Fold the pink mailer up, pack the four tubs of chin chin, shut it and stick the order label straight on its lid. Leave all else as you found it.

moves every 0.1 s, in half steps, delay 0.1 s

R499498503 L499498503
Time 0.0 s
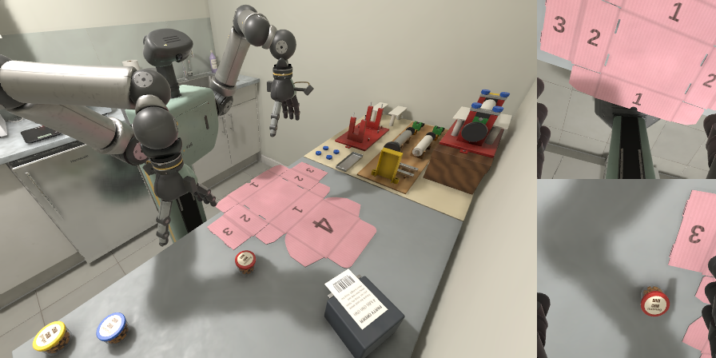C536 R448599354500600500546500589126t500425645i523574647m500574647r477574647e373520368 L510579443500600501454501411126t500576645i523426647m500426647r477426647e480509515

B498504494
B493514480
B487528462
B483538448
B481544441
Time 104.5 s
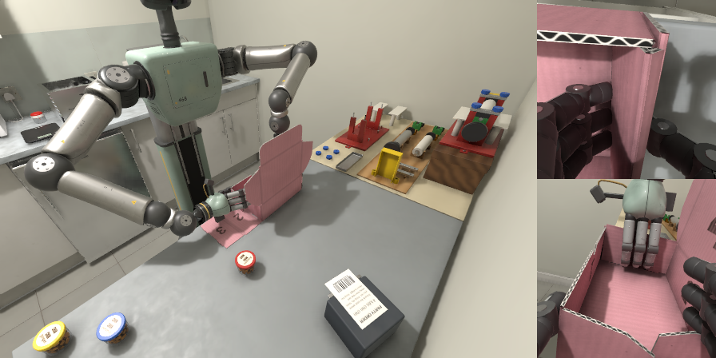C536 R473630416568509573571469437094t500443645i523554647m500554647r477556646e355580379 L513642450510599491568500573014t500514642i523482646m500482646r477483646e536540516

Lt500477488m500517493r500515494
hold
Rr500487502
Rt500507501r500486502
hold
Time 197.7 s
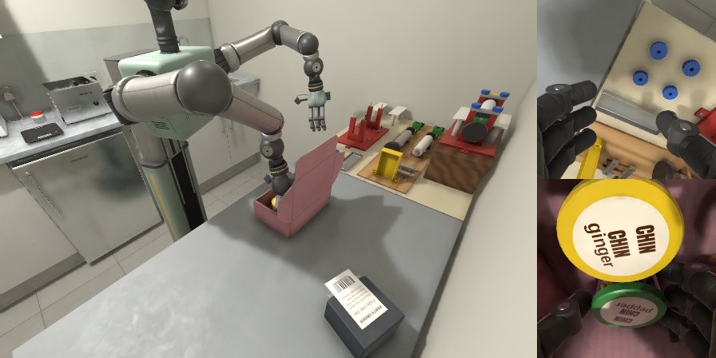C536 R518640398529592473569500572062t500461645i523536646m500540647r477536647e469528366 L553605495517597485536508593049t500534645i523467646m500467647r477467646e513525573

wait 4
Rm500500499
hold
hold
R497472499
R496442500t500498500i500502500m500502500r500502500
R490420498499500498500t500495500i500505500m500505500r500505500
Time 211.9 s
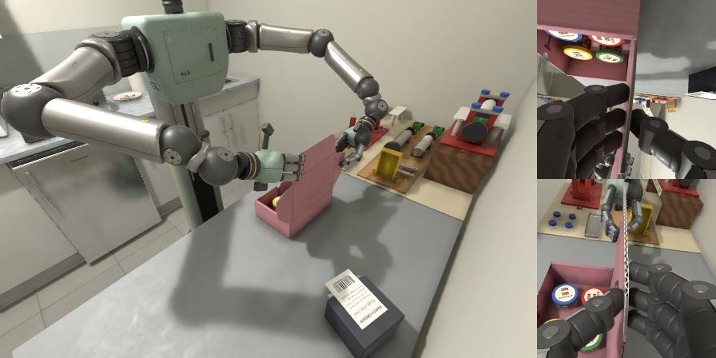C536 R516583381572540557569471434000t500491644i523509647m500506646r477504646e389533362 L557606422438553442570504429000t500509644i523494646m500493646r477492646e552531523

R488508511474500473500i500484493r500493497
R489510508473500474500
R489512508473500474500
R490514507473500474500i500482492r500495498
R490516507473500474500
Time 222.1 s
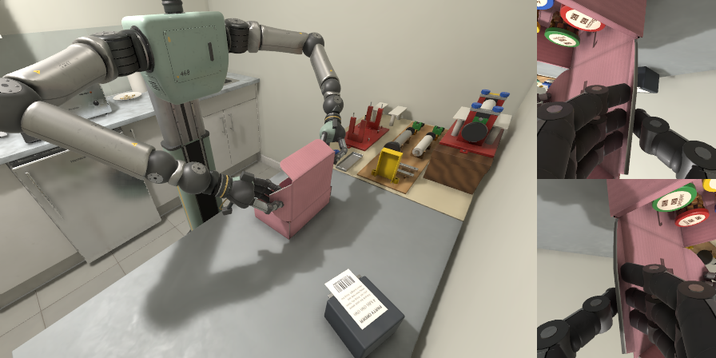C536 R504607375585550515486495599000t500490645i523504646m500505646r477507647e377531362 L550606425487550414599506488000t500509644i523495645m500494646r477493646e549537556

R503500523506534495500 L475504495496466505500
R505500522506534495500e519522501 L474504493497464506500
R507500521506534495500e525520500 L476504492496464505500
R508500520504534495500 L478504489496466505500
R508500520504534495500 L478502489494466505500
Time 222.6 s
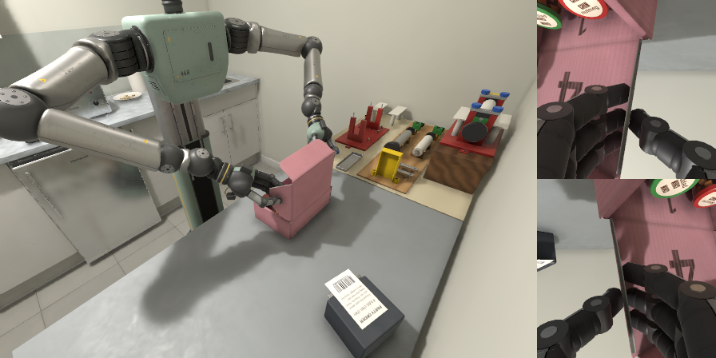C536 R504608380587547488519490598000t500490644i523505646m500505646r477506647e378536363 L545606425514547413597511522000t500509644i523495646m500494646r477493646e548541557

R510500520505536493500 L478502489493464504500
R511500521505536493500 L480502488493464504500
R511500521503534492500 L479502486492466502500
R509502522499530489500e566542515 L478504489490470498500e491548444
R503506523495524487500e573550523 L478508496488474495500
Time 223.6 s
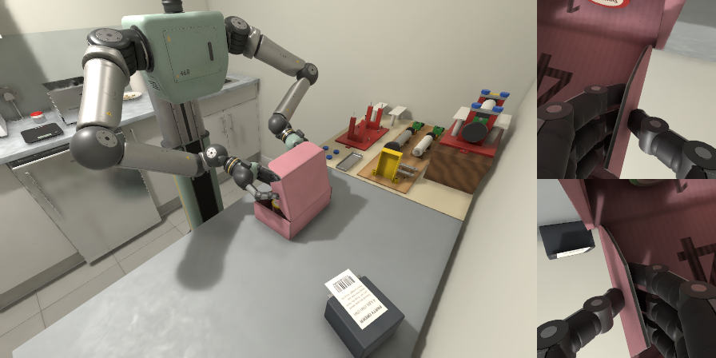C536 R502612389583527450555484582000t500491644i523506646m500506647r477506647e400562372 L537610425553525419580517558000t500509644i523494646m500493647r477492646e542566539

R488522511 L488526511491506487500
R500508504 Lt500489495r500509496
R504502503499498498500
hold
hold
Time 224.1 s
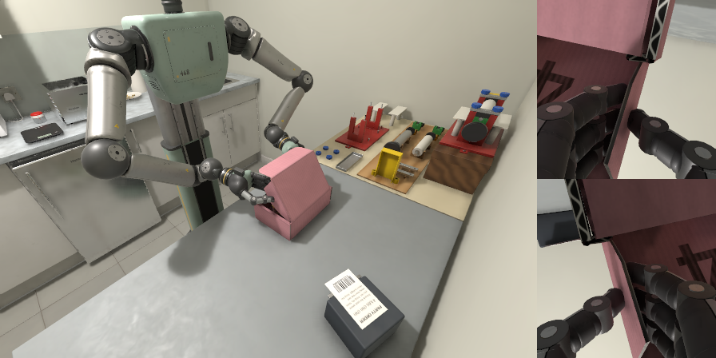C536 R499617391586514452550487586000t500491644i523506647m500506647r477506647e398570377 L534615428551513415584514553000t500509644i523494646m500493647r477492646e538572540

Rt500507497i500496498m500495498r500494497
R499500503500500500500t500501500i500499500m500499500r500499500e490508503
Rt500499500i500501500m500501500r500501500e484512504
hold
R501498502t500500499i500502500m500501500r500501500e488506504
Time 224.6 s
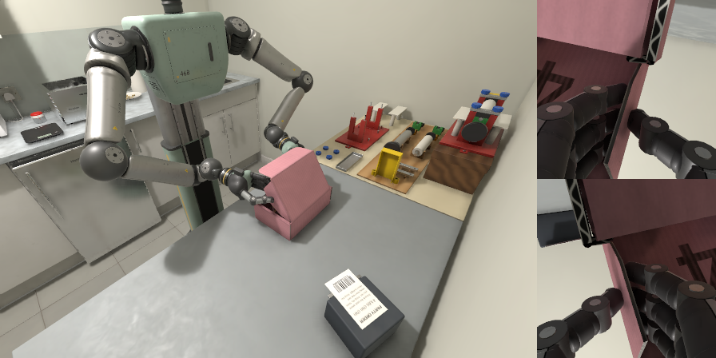C536 R499617391586514452550487586001t500489645i523507647m500507648r477508647e396572377 L534615428551513415584514553000t500509644i523494646m500493647r477492646e538572540

R497498504t500501500i500500499m500499500r500499500e481512507
R479496520500500500500t500498500i500503500m500503500r500502500e467524515
R458496536t500500499i500502500m500502499r500501499e452532521
R453492536509500500500t500496499i500506500m500506499r500505499e442522514 L497502499
R458488524521498501500t500492499i500509500m500510500r500509500e439504505
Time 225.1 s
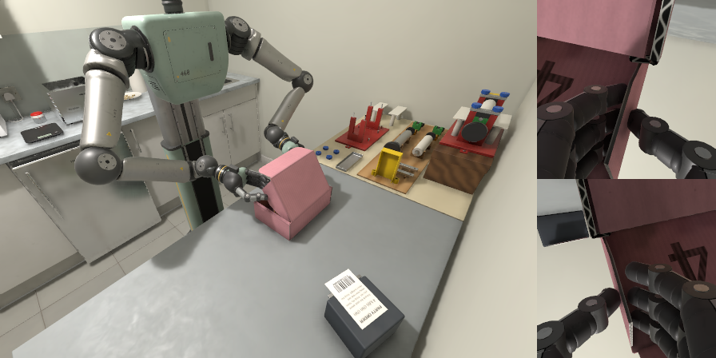C536 R493617396586516452550486585005t500486645i523509647m500509647r477509647e388577380 L534615428551513415584514553000t500509644i523494646m500493647r477492646e538572540

R469486509530498500500t500486500i500512500m500512500r500512500e435486491
R478486498535496502500t500486500i500512500m500512500r500512500e441466481
R483484493538496503500t500487501i500512500m500512500r500512500
R482484491538496503500t500489501i500512500m500512500r500512500
R482486491537496501500t500491501i500510500m500510500r500510500
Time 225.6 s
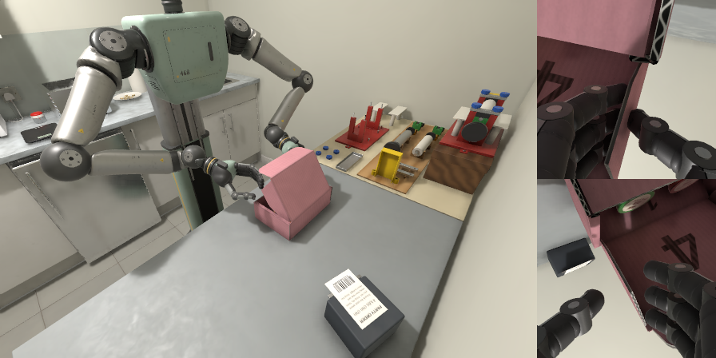C536 R486613397587530461549462578037t500471645i523525647m500525647r477525647e372571377 L534615428551513415584514553000t500509644i523494646m500493647r477492646e538572540

R485486492537496501500t500495500
R485484492538496503500t500498500r500504500
R483484493538496503500
R483486493539496502500t500501500
R483488493539496502500
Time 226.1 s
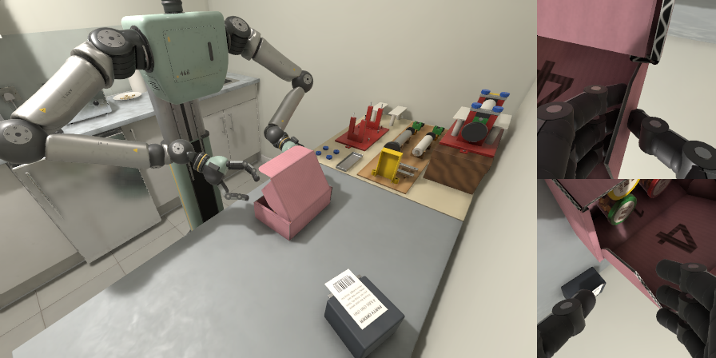C536 R482610395587543477547437562051t500465645i523533647m500533647r477533647e360553371 L534615428551513415584514553000t500509644i523494646m500493647r477492646e538572540

R483488493538496503500
R483488493539496505500
R483488493539496505500
R482486491538496503500
R483488493539496502500
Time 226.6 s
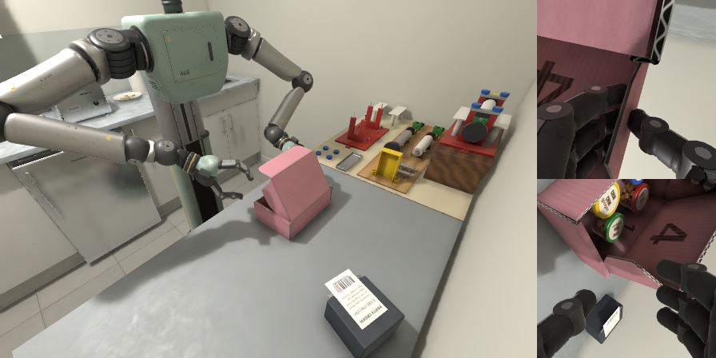C536 R477606393587550497547420538050t500465645i523533647m500533647r477533647e349540371 L534615428551513415584514553000t500509644i523494646m500493647r477492646e538572540

R483488493538496503500
R485486492538496503500
R485486492538496503500
R485486492537496501500
R486486494537496501500t500499500i500502500m500502500r500501500
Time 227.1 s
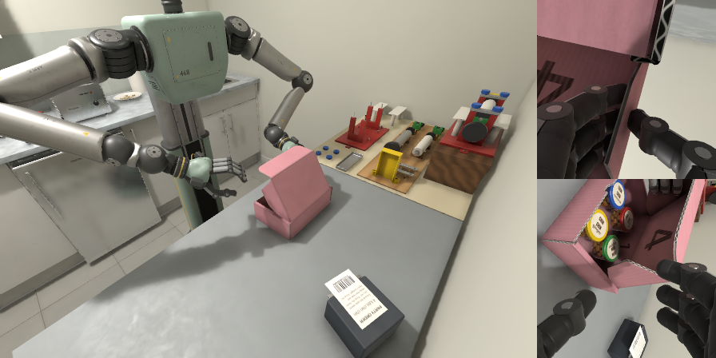C536 R473603391585549518548413509050t500465645i523533647m500533647r477533647e343534373 L534615428551513415584514553000t500509644i523494646m500493647r477492646e538572540

R496482500532500506500t500497500i500503500m500503500r500503500
R509476504527504513500
R526470516518510522500
R539462523509514529500e545486474
R544458529503516532500
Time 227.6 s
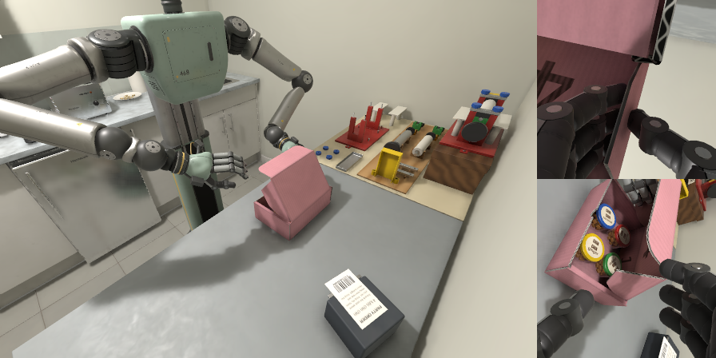C536 R475597392580554527558420485055t500463645i523535647m500535647r477536647e344532372 L534615428552513415584514553000t500509644i523494646m500493647r477492646e538572540

R549458529503518532500
R549458529504518534500
R550456526504518534500
R550456526502520535500
R549460529502520535500e636444488 Le500500496
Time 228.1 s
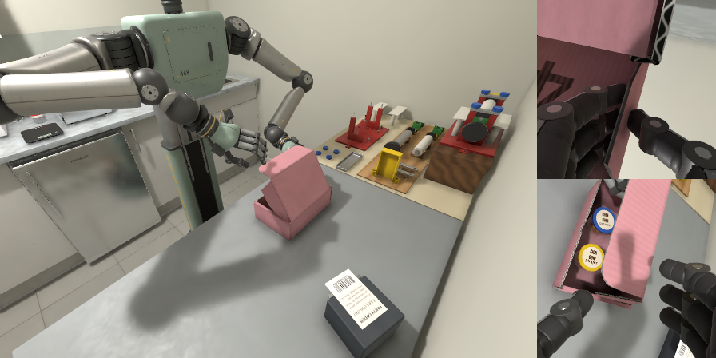C536 R489586399564575517576442470055t500463645i523536647m500536647r477536647e369526363 L534615428552513415584514553000t500509644i523494646m500493647r477492646e538572540

R553468529504518534500e640442501
R558484529503518532500
R566512531503518532500
R574536534504518534500
R579550535502518535500
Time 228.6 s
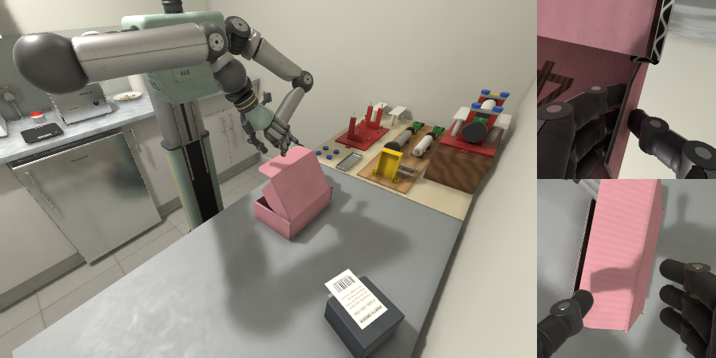C536 R505583407540591512584469455055t500463645i523536647m500536647r477536647e407514365 L534615428551513415584514553000t500509644i523494646m500493647r477492646e538572540

R574552534502518530500
R542532521502510517500
R513508507 Lm500509496
R495498498499500498500
hold
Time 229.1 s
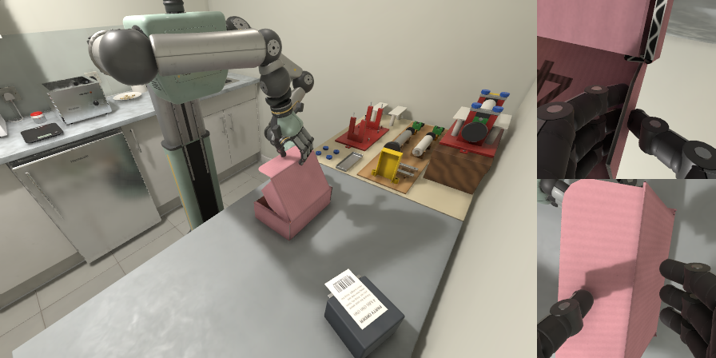C536 R518592413523597510583486446055t500463645i523536647m500536647r477536647e434515377 L534615428551513415584514553000t500509644i523494646m500493647r477491646e538572540

hold
hold
hold
hold
R497502499500502500500t500501500i500499500m500499500r500499500
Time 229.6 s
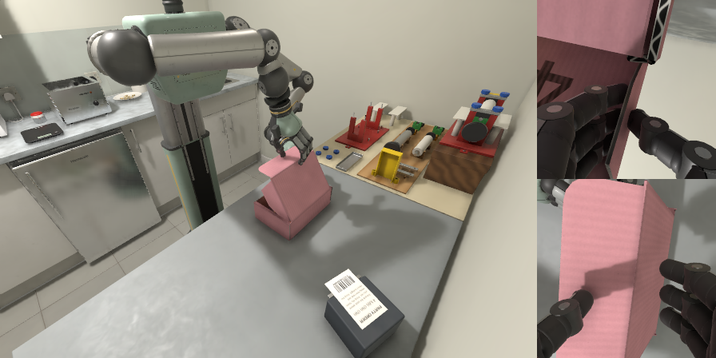C536 R517592412524597510583485446055t500463645i523536647m500536647r477536647e433515376 L534615428551513415584514553000t500509644i523494646m500493647r477492646e538572540

R496506500 Lt500492497i500504498m500507497r500507497
R496510500500502500500t500505499i500497499m500497499r500497500 Lt500497499i500501499m500502499r500502499e497504504
R496508500t500511498i500494499m500494499r500495499e500500500 L497500499500500500500t500501500i500499500m500499500r500499500
R496504500t500515497i500492499m500492499r500492499 L498500501e494508510
R497500499t500499500i500500501m500500501r500499500 Lt500501500i500499500m500499500e493508513
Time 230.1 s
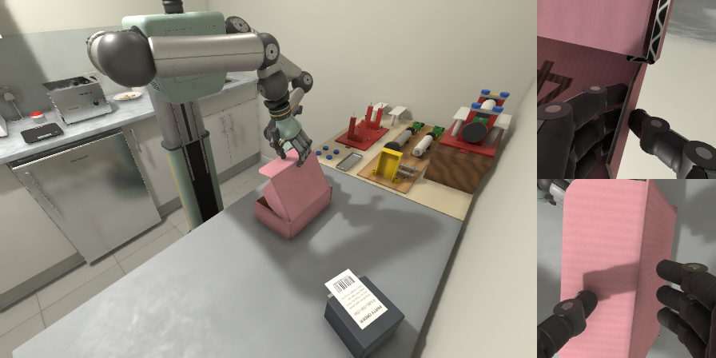C536 R517594412523597510582486445046t500469644i523532646m500532646r477532646e433515376 L534615428552513415584514553000t500510644i523493646m500492647r477490647e537573541

Rt500494502i500503501m500503501r500502501 Li500498500m500499500r500499500
Rt500490502 L495496503
Rt500492502i500502500 L488494515t500504499i500495500m500495500r500496500
Rt500494501 L477492530t500509500i500491501m500491500r500493500e489508526
L469490545500498500500t500512500i500489501m500490500r500491500e478516545
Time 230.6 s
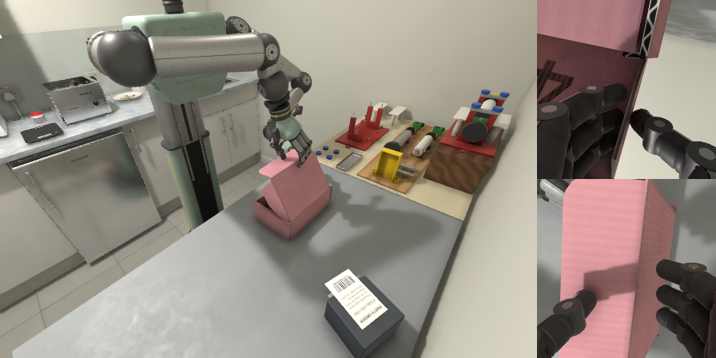C536 R517594412523597510582486445051t500465645i523533647m500533647r477533647e433515376 L533615431551513415584514553006t500513644i523490646m500489647r477488647e536574544

R496500502t500497500 L471488556t500502500i500498500m500498500r500499500e474514559
R497508499 L498484569t500502500i500498500m500498500r500499500e491486570
R501516497501500502500t500501500i500498500m500498500r500498500 L528482580t500503501i500496500m500496500r500497500e510454576
R506518495502500504500t500501500i500499500m500499500r500499500 L547482586t500506501i500493500m500494500r500494500e516434578
R508516494502500504500t500506498i500497499m500497499r500497499 L547484581t500505500e512430570
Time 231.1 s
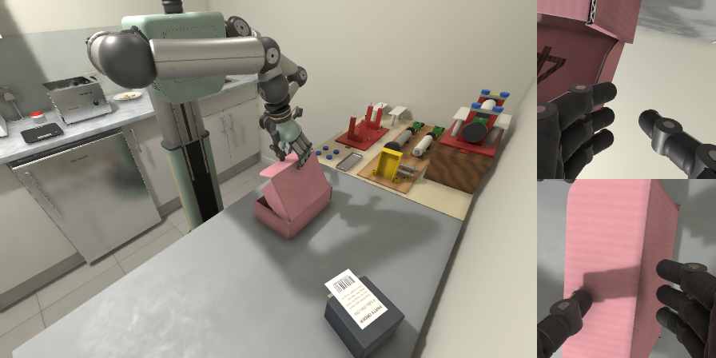C536 R517597412522597510583487445053t500462646i523533647m500532647r477532647e434516376 L534611449552513416583514554022t500520645i523482647m500481647r477482647e533571561

R502518495t500511498i500495499m500495499r500495499 L527490551m500497500e506456542
R496520497t500516496i500492498m500492498r500493498 Lr500498500e502486512
R497520495t500516497i500492499m500492499r500492499 L496498497
R499520494498500496500t500511498
R496522500497500495500t500504500m500497500r500497500
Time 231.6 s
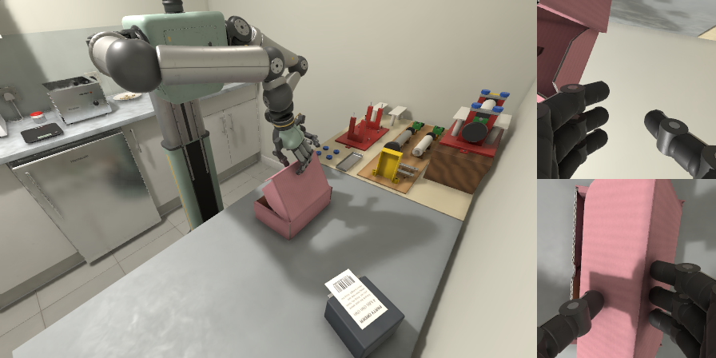C536 R518601411521597511583488445034t500473643i523526645m500525645r477524645e435519377 L539609458552513416583514554029t500524645i523477647m500477647r477477647e535562571

R493522504496502493500t500500501i500498500m500499500r500500501
R489524506493502490500t500499500i500500501m500501500r500501500
R484526508492502489500t500501500i500501500m500501500
R483524511493504486500
R481524512493504486500
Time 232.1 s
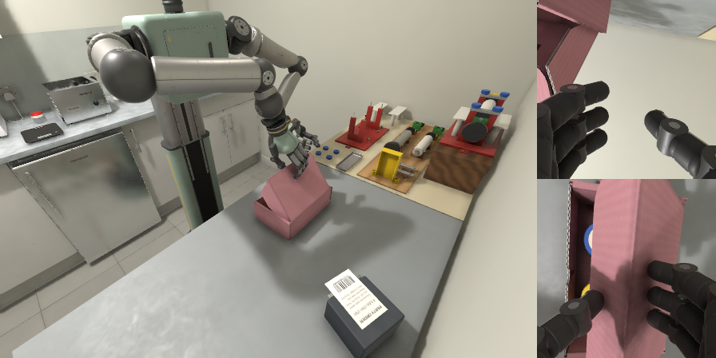C536 R516607412530595506580478444035t500473644i523526646m500525645r477524645e432523375 L539610458552513416583514554030t500524645i523477647m500477647r477477647e535562571

R480528510491504487500
R482528509490504485500r500499500
R484528508490504485500t500502499m500499500
R486530507492504484500r500498500
R485532506492504484500t500503499r500497500e487524496
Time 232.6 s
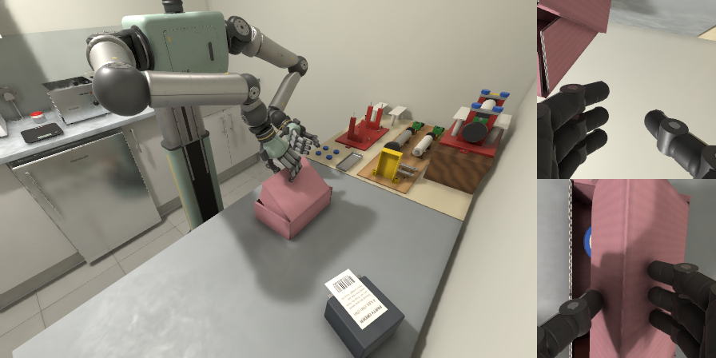C536 R513613415543590496574463444036t500472644i523526645m500525645r477526645e427528372 L539610458552513416583514554030t500524645i523477647m500477647r477477647e535562571

R485532506490504485500t500499501i500502501m500502501r500501501e492520497
R487532505491504487500t500503501i500500501m500500501r500499501
R488530504494504488500t500505499i500499500r500497500
R492518502495504491500t500506499i500498500
Rr500494499
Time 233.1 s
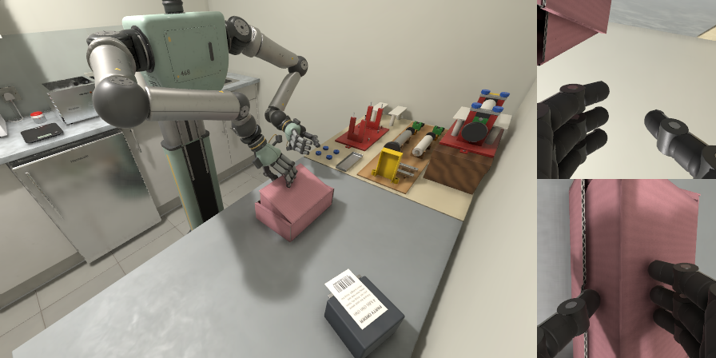C536 R510621417553584488567449445040t500469645i523526646m500527647r477530647e425535372 L539610458552513416583514554030t500524645i523477647m500477647r477477647e535562571

hold
hold
Rm500498499
hold
L496498500
hold
Rr500493499 L496498500
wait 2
R494502501504500503500t500504499m500499500r500495499
R490502503505500506500t500501500r500498500
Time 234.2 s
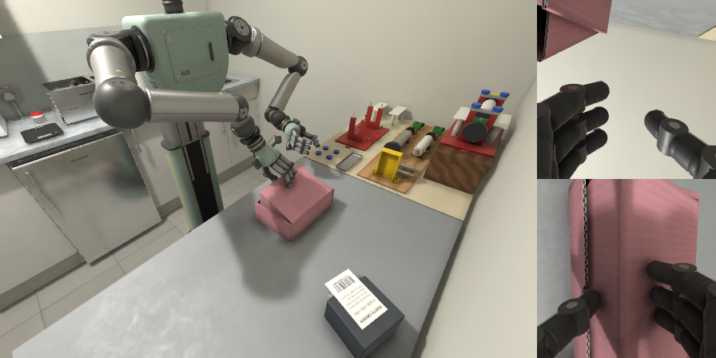C536 R510621417554583487566449445039t500470645i523525646m500527646r477530647e425535372 L539610458552513416583514554030t500524645i523477647m500477647r477477647e535562571

R488504504506500508500t500499500m500501500r500499500
R487506505507498510500t500499500m500500499r500499500
R488508506507498514500t500498500i500501500m500501500r500499500
R488510506507498517500t500498500i500502500r500499499
R488512506505496522500t500496500i500504500m500503500r500500499
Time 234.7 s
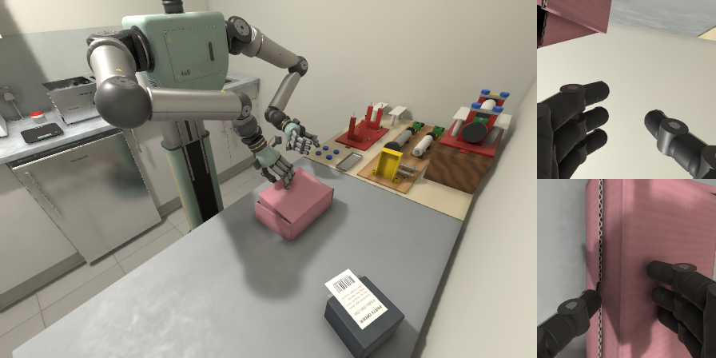C536 R508623418546589492571458444041t500470644i523525646m500528646r477534647e425535372 L539609458552513416583514554030t500524645i523477647m500477647r477477647e535562571

R488516506504496529500t500493500i500508500m500507500r500502499
R491516505504496529500t500491500i500512500m500512500r500505499
R493518504503498523500m500509500r500504499
R496520502502500512500m500505500
R496522500m500501500r500501500
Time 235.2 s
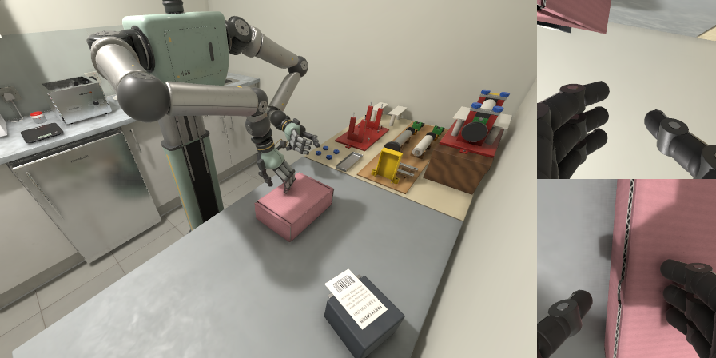C536 R506628420525597496580477445060t500461644i523537646m500539646r477541646e434534377 L539610458552513416583514554030t500524645i523477647m500477647r477477647e535562571

R497514499501500502500r500500501
L497498499
Rr500498502
hold
R497504499r500497502 L499498498502502499500t500499500i500502500m500502500r500502500
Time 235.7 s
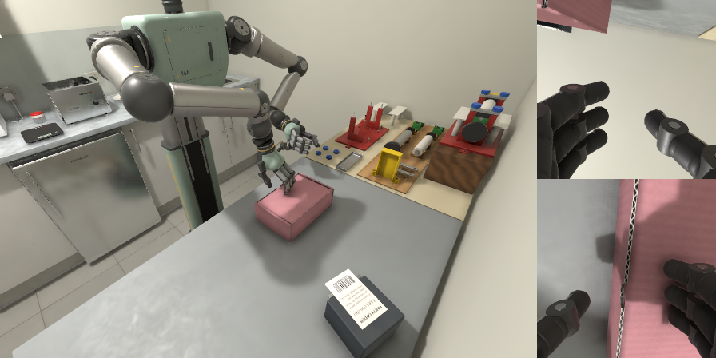C536 R506629420524597495581477445062t500460644i523538646m500539646r477542645e435535378 L539609458552513416583514554030t500524645i523477647m500477647r477477647e535562571

R496482500503500501500e497484495 L501494493512510496500t500496500i500505500m500506500r500505500
R498456496500500500500t500502500i500498500m500498500e499466494 L505488488522518495500i500505500r500505500
R504442482495504496500t500505500i500495500m500495500r500495500 L507486487529520494500t500496501i500505500m500506500r500505500
R507450467491506491500t500509501i500492501m500492501r500493500 L505486488529522494500t500496501i500506500m500506500r500506500
R514464441485510488500t500511500i500489500m500489500r500490499 L504486487529522494500t500495500i500505500m500506500r500505500
